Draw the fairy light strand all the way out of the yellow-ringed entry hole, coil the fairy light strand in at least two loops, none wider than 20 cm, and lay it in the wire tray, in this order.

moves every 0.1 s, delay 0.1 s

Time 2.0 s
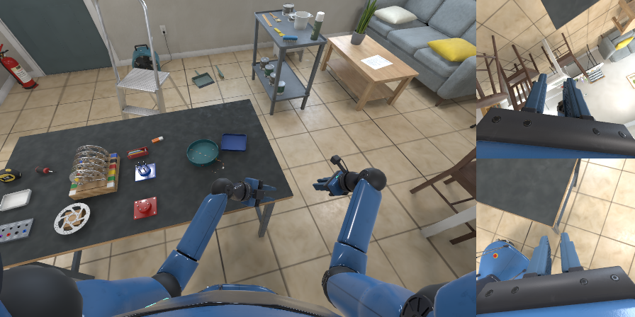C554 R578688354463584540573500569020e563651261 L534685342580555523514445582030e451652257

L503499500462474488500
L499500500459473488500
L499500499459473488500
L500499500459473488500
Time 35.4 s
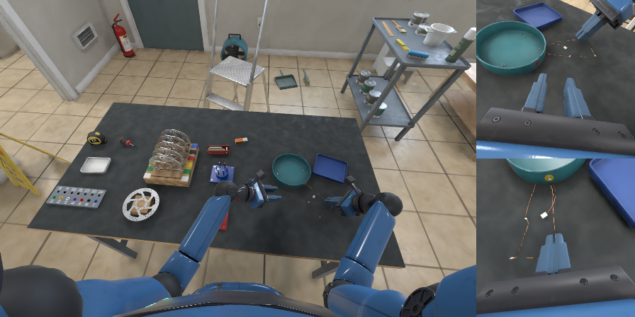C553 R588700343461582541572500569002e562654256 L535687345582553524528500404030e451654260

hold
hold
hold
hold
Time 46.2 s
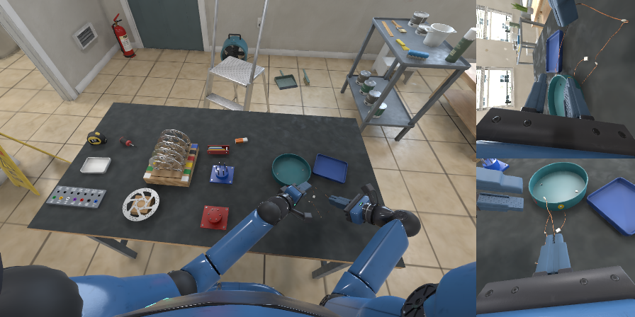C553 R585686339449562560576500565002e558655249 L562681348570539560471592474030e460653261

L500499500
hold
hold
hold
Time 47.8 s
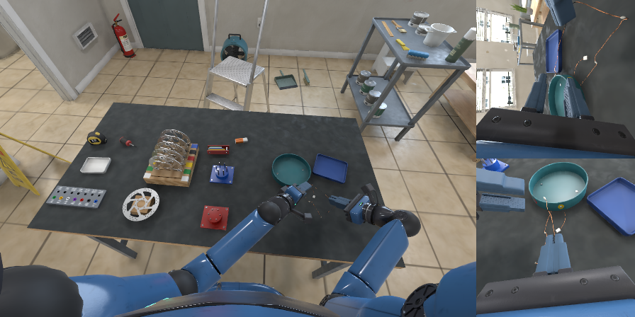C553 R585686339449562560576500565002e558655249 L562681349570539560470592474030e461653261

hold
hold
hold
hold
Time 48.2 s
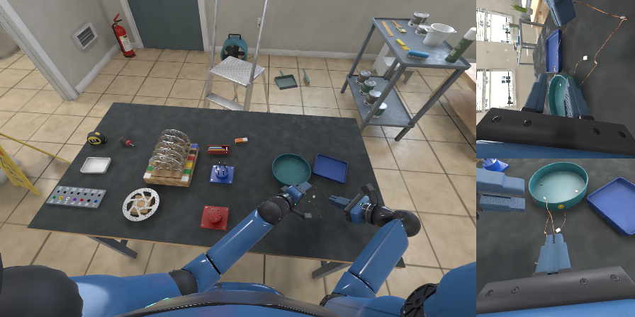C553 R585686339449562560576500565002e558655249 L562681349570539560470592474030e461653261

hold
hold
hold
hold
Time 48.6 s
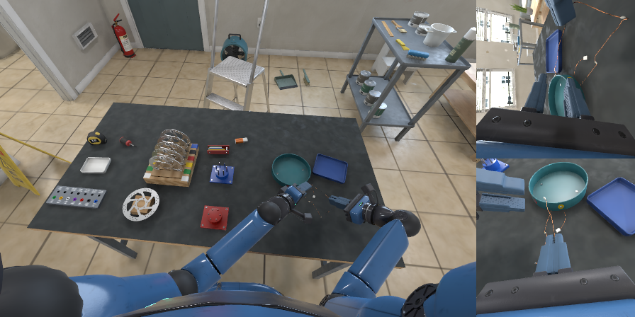C553 R585686339449562560576500565002e558655249 L562681349570539560470592474030e461653261

hold
hold
hold
L505502504
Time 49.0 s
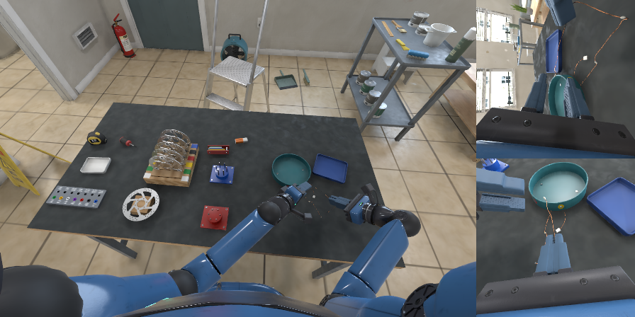C553 R585686339449562560576500565002e558655249 L562681349570539560470592474030e461653261

L510505509
L511506511
L510506510
L510505508
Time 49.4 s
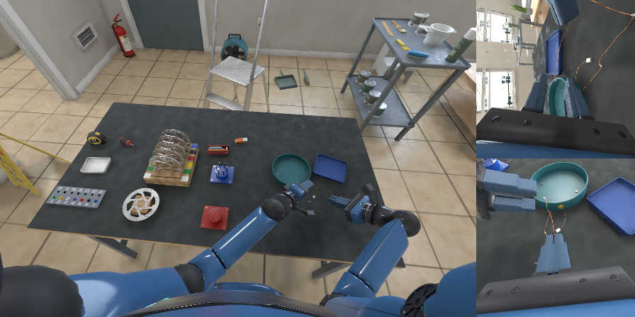C553 R585686339449562560576500565002e558655249 L566683352570539560470592474030e465651264

L509504508
L508504507
L508504507
L508505506
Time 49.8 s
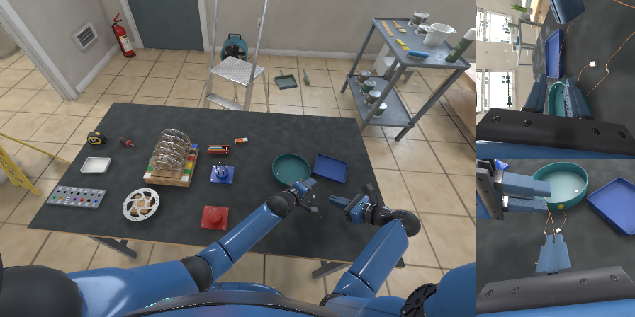C553 R585686339449562560576500565002e558655249 L570686356570539560470592474030e469649269

L507504506
L504502503
L501500501
hold
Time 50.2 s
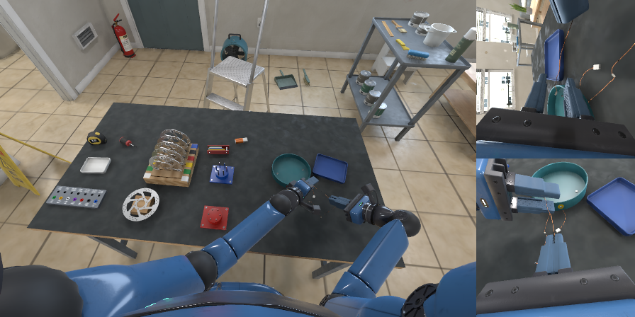C553 R585686339449562560576500565002e557655249 L573687358570539560470592474030e472648271

hold
hold
hold
hold
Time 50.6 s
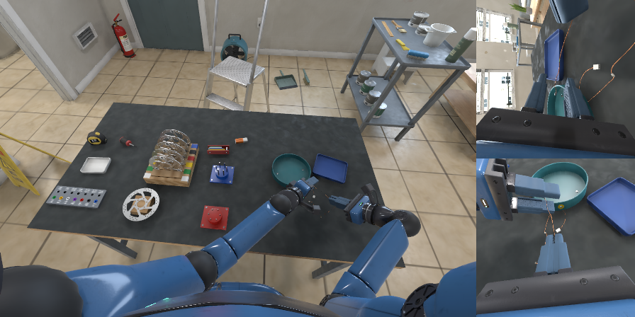C553 R585686339449562560576500565002e558655249 L573687358570539560470592474030e473648271

hold
hold
L500499500500500500470
hold
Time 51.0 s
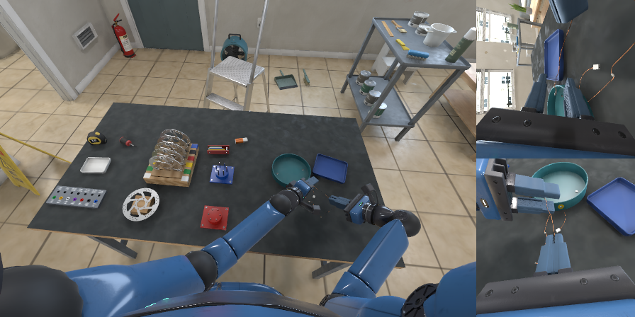C553 R585686339449562560576500565002e558655249 L573687358570539560470592474030e473648271

hold
hold
hold
hold
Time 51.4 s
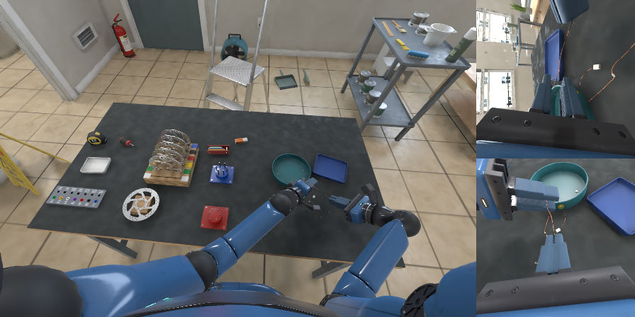C553 R585686339449562560576500565002e558655249 L573687358570539560470592474011e473647271

hold
hold
hold
hold
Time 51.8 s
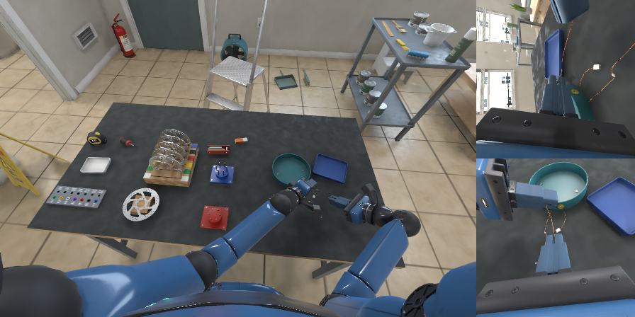C553 R585686339449562560576500565002e558655249 L573687358570539560470592474002e473647271

hold
hold
hold
hold
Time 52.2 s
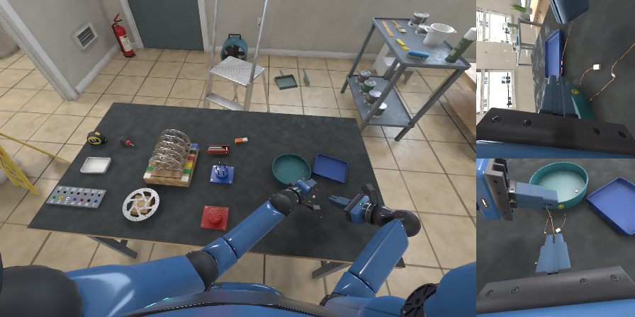C553 R585686339449562560576500565002e558655249 L573687358570539560470592474002e473647271

R500500500500500500510
R500500500500500500509
hold
hold
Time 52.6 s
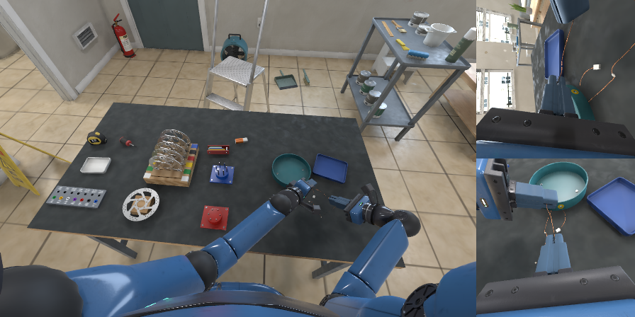C553 R585686339449562560576500565002e558655249 L573687358570539560470592474002e473647271

hold
hold
hold
hold
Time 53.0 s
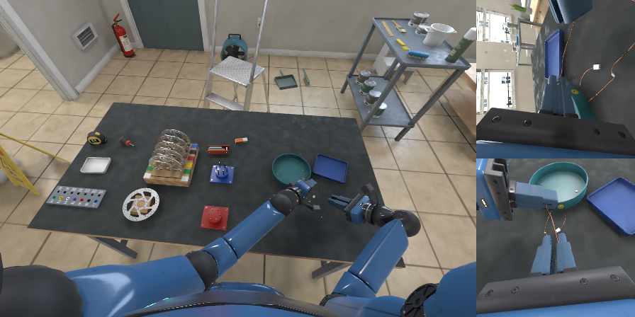C553 R585686339449562560576500565011e558655249 L573687358570539560470592474002e473647271

R500499500
R504492497499501500500
R509482492
R510482494496502498500
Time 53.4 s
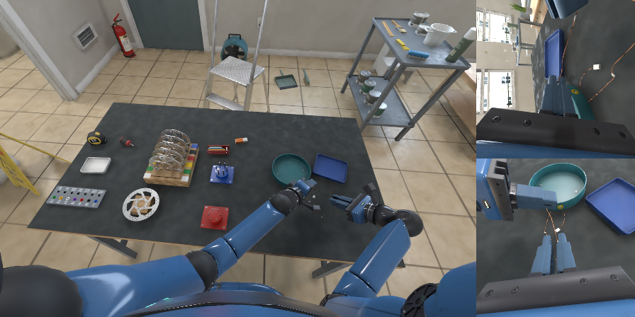C553 R587684338449562560576500565011e558655249 L573687358570539560470592474002e473647271

R508489500493504495500
R507496505491505494500 L494499494496498498500
R506499509490506494500 L486497486490496496500
R505500510490506494500 L482496481486495495500
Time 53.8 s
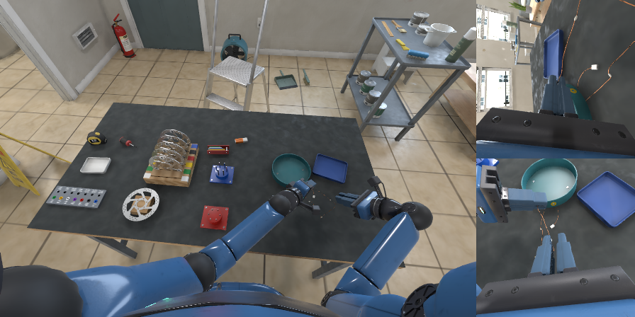C553 R590680338456570556580501561011e559655251 L572687357570540560472592472002e471648270

R505500509491505493500 L481495480485494495500
R505501509491505494500 L481495481486494495500
R505502510490506494500 L482495481486495494500
R505503510490506494500 L482496481485495494500
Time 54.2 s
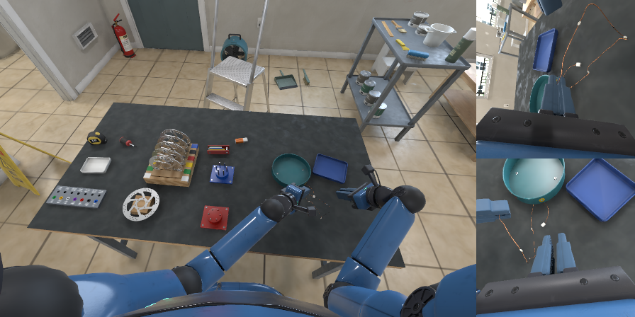C554 R596679340470583548586502551011e563654253 L566684345569548554483584449002e465651262

R503502511491505494500 L482496481485494495500
R500502511491505494500 L482495481486494495500
R497503510490506494500 L482495480486494494500
R491505510490507495500 L481495480486494494500
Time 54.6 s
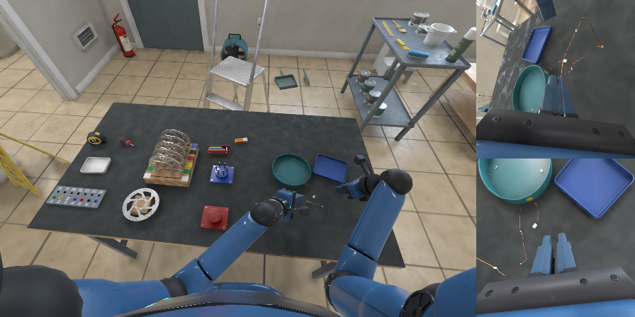C553 R593682348481591536589501545011e564653261 L554682339568554550496571430002e456654257

R485506511491507496500 L482495481486495495500
R479508512492508497500 L488497487490497497500
R476509514492508497500 L495499495
R474509515492508498500 L500500499499500500500
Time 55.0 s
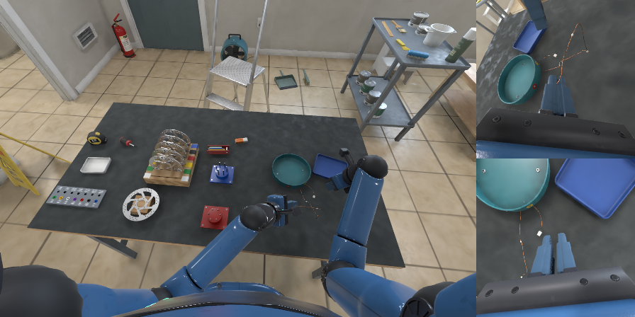C553 R586685353490596525594501534011e563652267 L548681332568557545505558419002e450655252

R474509515492508498500
R474509515492507498500
R474509515491507498500
R474509515491508498500
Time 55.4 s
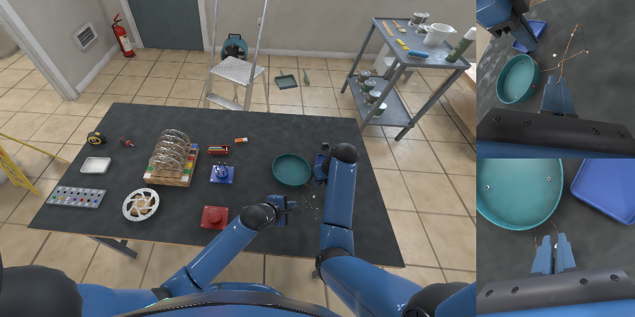C553 R574689359496599513597501523011e560650275 L548681332568558545505558419002e449655251

R474509514492508497500
R481506510495505498500
hold
hold
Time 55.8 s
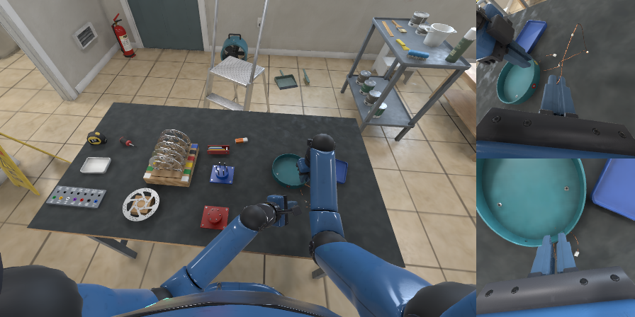C554 R569692362500600503599500511011e559645281 L551680329569558544503558418002e451655251

hold
R500500499500500500500
R500500500
hold
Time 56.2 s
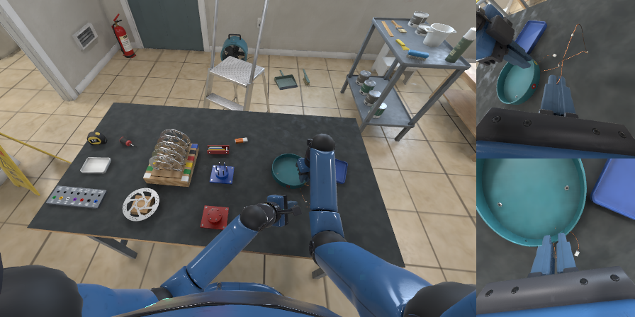C553 R565693365500600503599500513011e556646284 L548681332568558545505558419002e449655252

hold
hold
hold
hold
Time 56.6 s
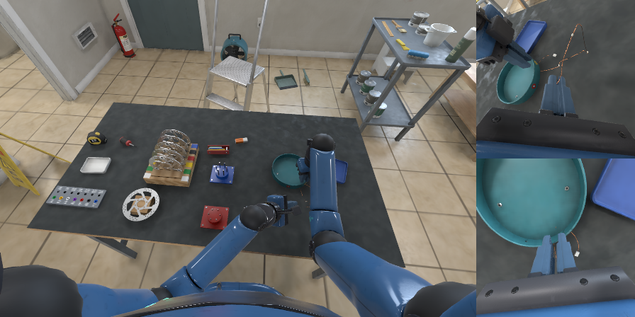C553 R565692365500600503599500513011e557646284 L548681332568558545505558419002e450655251

hold
hold
hold
hold
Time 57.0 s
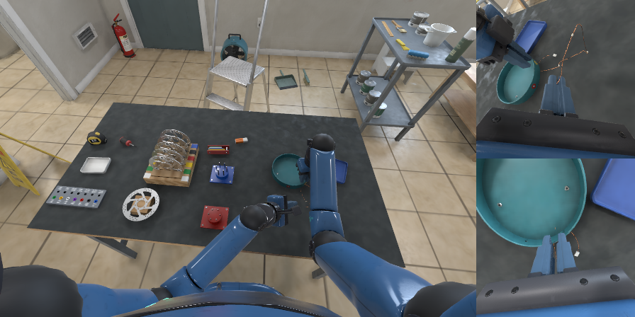C553 R565692365500600503599500513011e557646284 L548681332568558545505558419002e450655252

hold
hold
hold
hold
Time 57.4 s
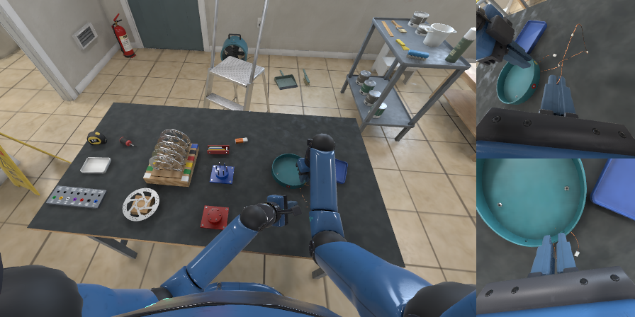C553 R565692365500600503599500513011e557646284 L548681332568558545505558419002e450655252

hold
hold
hold
hold
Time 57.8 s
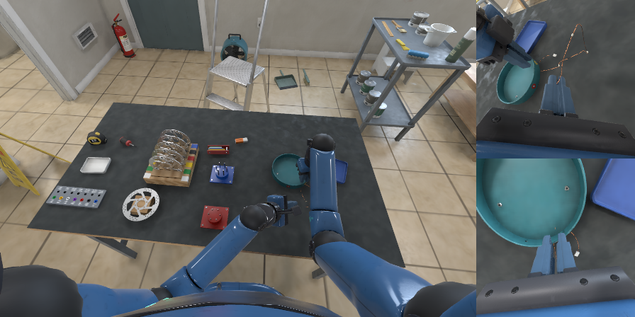C553 R565692365500600503599500513011e557646284 L548681332568558545505558419002e450655252

hold
hold
hold
hold
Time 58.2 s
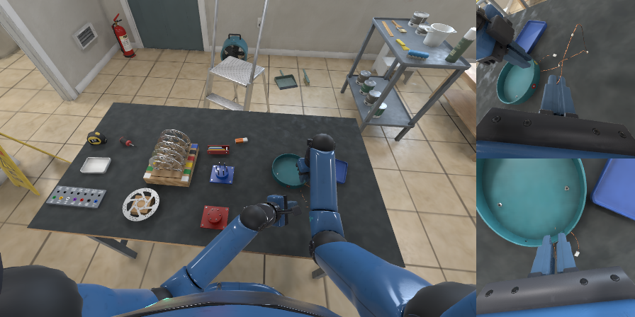C553 R565692365500600503599500513011e557646284 L548681332568558545505558419002e450655252

hold
hold
hold
hold
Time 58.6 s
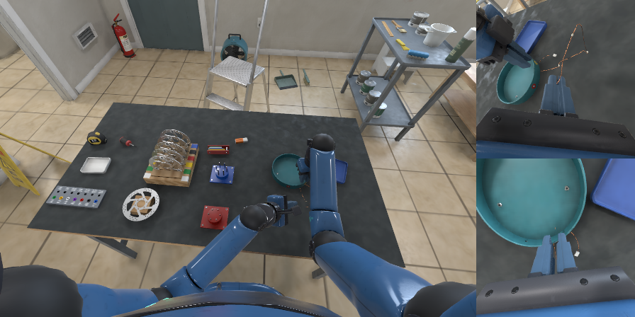C553 R565692365500600503599500513011e557646284 L548681332568558545505558419002e450655252

hold
hold
hold
hold
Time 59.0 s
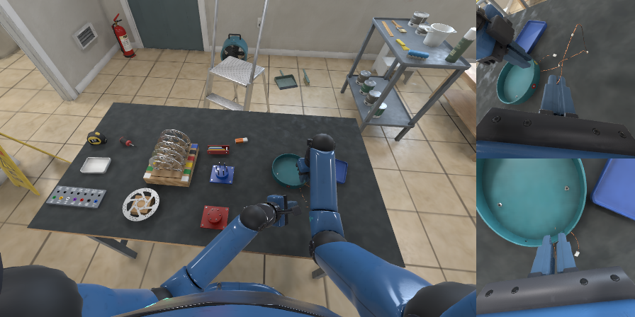C553 R565692365500600503599500513011e557646284 L548681332568558545505558419002e450655252

hold
hold
hold
hold
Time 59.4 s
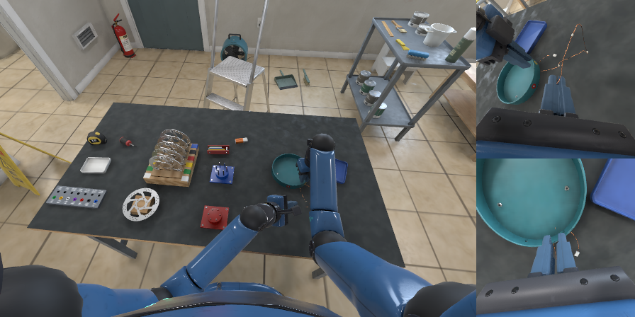C553 R565692365500600503599500513011e557646284 L548681332568558545505558419002e450655252

hold
R506500495507502501513
R512499489515504501500
R514499486517505501500
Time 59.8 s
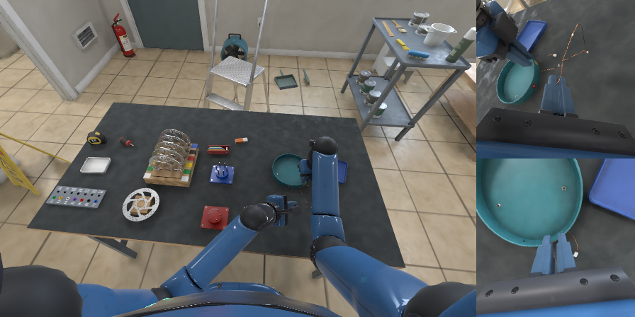C554 R571692360499599511600500509011e559647278 L551680329569558544503558418002e451654251

R514499486517505501500
R514500487518505501500
R512502487517504501500
R510506489516503501500
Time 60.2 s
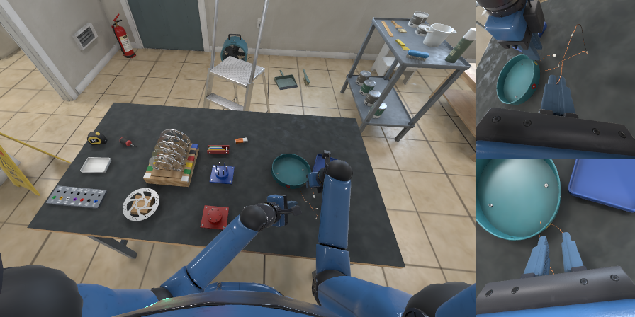C553 R573692358499593537600500504024e556654262 L548681332568558545505558419002e449655252

R508510490516502501500
R506511492513502500500
R504512494509501500500
R502513497
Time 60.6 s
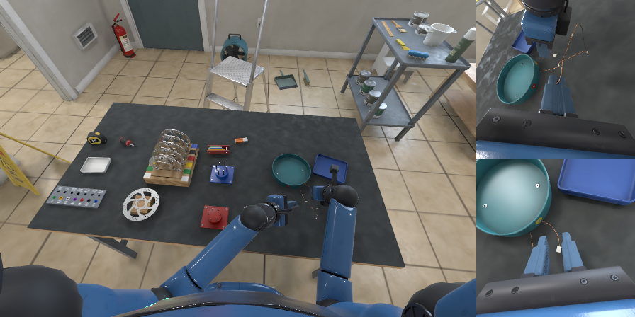C553 R577696353500583555600500501024e553655246 L548681332568558545505558419002e450655252

R500512500501500500500
R500507500
R500503500
hold
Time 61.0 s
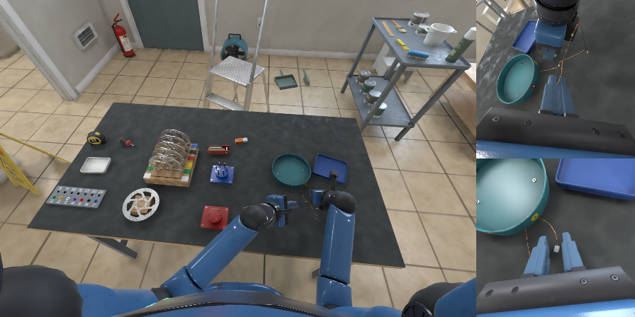C553 R577701353499582557600500501024e552656244 L548681332568558545505558419002e450655251

hold
hold
hold
hold
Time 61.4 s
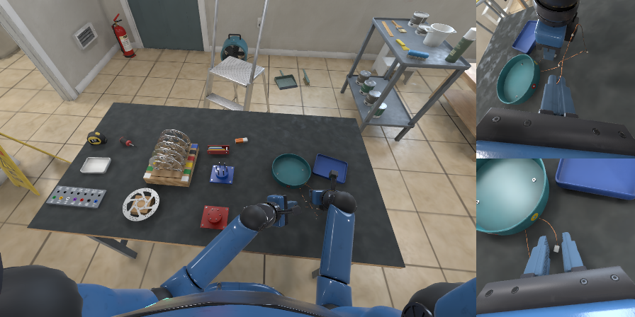C553 R577701353499582557600500501024e552656244 L548681332568558545505558419002e450655252

hold
hold
hold
hold
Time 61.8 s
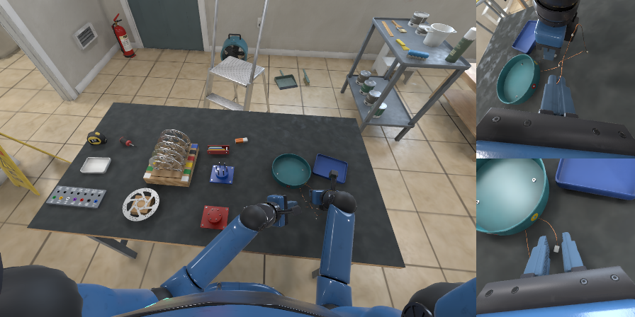C553 R577701353499582557600500501024e552656244 L548681332568558545505558419002e450655252

hold
hold
hold
hold
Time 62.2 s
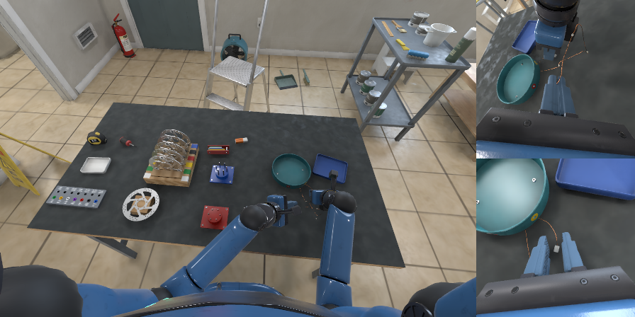C553 R577701353499582557600500501024e552656244 L548681332568558545505558419002e450655252

hold
hold
hold
hold
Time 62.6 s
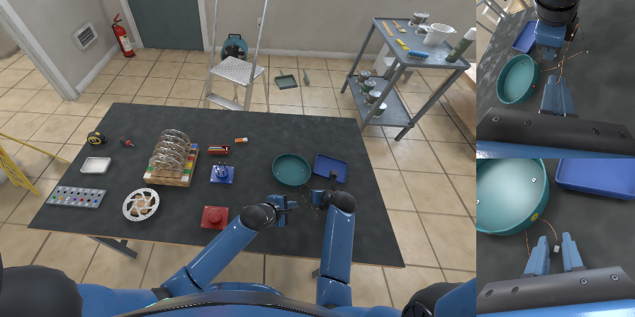C553 R577701353499582557600500501024e552656244 L548681332568558545505558419002e450655252

hold
hold
hold
hold
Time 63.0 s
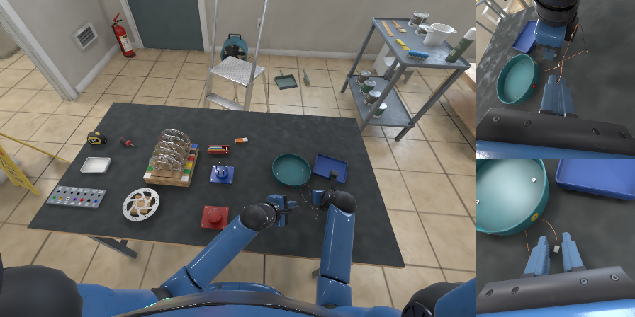C553 R577701353499582557600500501024e552656244 L548681332568558545505558419002e450655252

hold
hold
hold
hold
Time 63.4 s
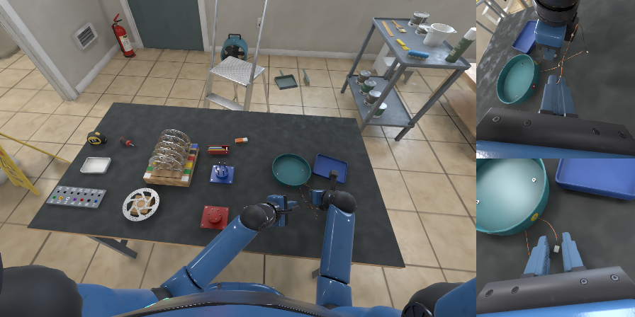C553 R577701353499582557600500501024e552656244 L548681332568558545505558419002e450655252

hold
hold
R499500499
R499502498
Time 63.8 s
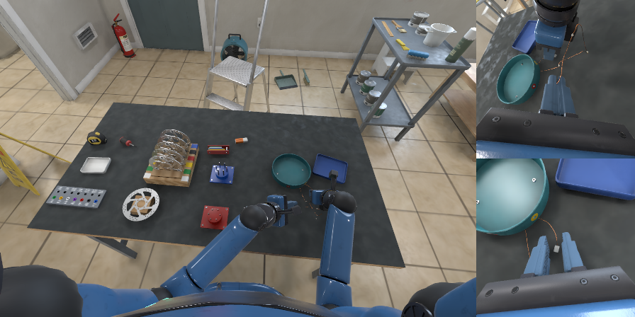C553 R577701353499582557600500501024e552656244 L548681332568558545505558419002e450655252

R500503498
R500502499
R500502500
hold
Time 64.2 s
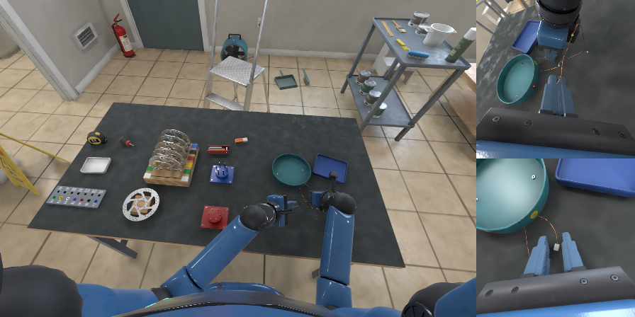C553 R577702353499582557600500501024e552656243 L548681332568558545505558419002e450655252

R500501500
R500501500
R500502500
R500503500
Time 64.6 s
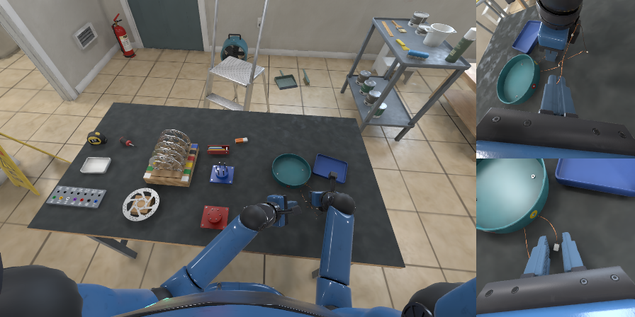C553 R577702353499582557600500501024e552656243 L548681332568558545505558419002e450655252

R500503500500500500500
R500500500
hold
hold
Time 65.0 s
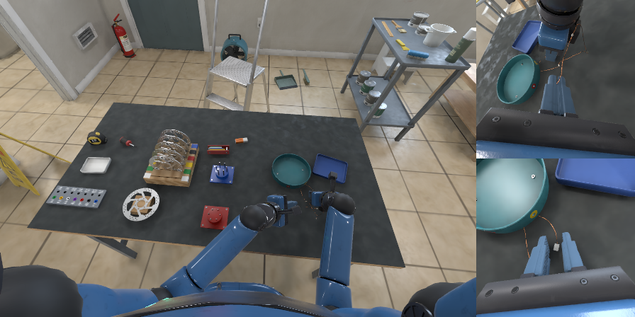C553 R577702353500582557600500501024e552656243 L548681332568558545505558419002e450655252

hold
hold
hold
hold
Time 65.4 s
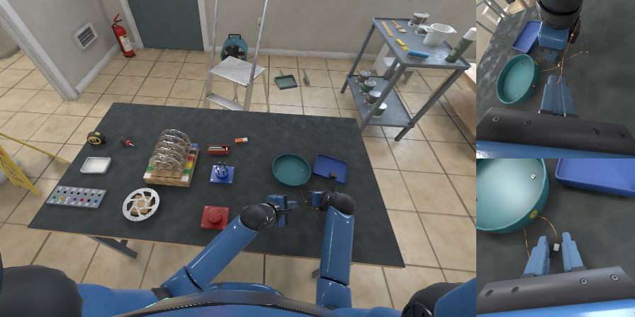C553 R577702353500582557600500501024e552656243 L548681332568558545505558419002e450655252

hold
hold
hold
R499500501500500500476
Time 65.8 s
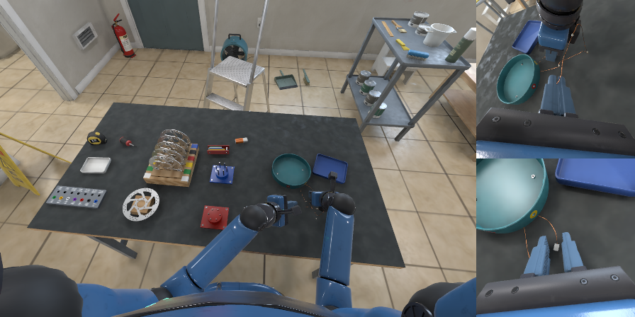C553 R577702353500582557600500501024e552656243 L548681332568558545505558419002e450655252

hold
hold
hold
hold
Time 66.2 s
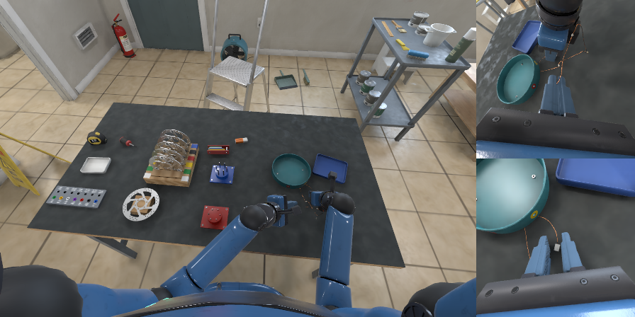C553 R577702353500582557600500501015e552656243 L548681332568558545505558419002e450655252

hold
hold
hold
hold
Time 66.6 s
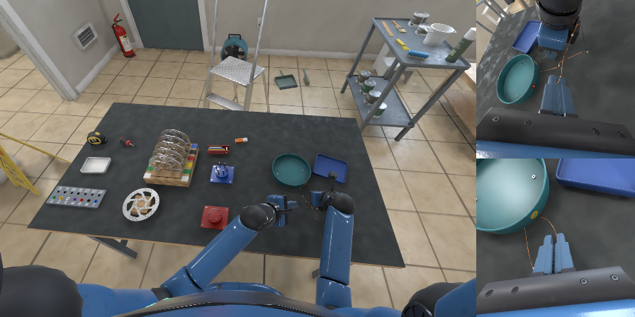C553 R577702353500582557600500501007e552656243 L548681332568558545505558419002e450655252

hold
hold
hold
hold
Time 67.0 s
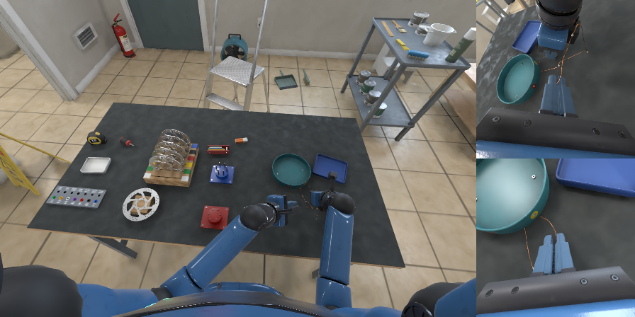C553 R577702353500582557600500501007e552656243 L548681332568558545505558419002e450655252

hold
hold
hold
hold
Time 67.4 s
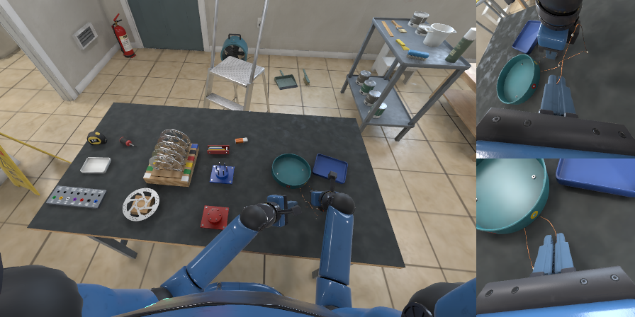C553 R577702353500582557600500501007e552656243 L548681332568558545505558419002e450655252

hold
hold
hold
hold
